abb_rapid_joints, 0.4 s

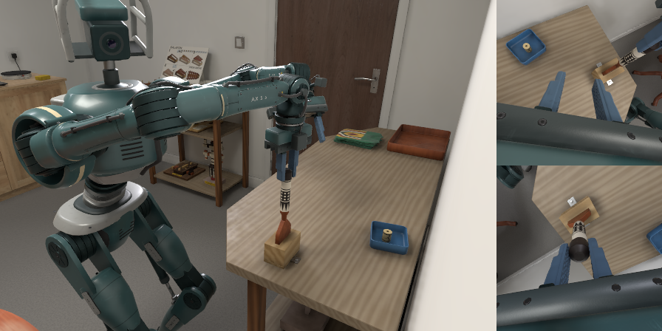R joints 111 -4 -100 60 115 -91 88, 495 69 249, -1 1 -100, 44 90 1, 27. L joints 113 67 -98 105 -72 61 -10, 512 244 288, 44 -47 -77, -73 -68 0, 40. Torso joints 342. Base. Camera 738 -661 608, -39 83 -40, 90 43 1
T_ROB_R: MoveAbsJ [111.0,-3.9,-100.3,59.5,114.6,-90.6,88.1], vmax, fine, tool0;
T_ROB_R: g_MoveTo 26.8;
T_ROB_L: MoveAbsJ [113.0,67.4,-98.0,105.0,-71.5,61.2,-9.9], vmax, fine, tool0;
T_ROB_L: g_MoveTo 39.7;
Set_torso [342.4];
Set_base [0.0,0.0,0.0];

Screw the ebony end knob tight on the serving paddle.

T_ROB_R: MoveAbsJ [111.3,-4.4,-101.0,58.9,115.2,-90.8,100.6], vmax, fine, tool0;
T_ROB_R: g_MoveTo 8.7;
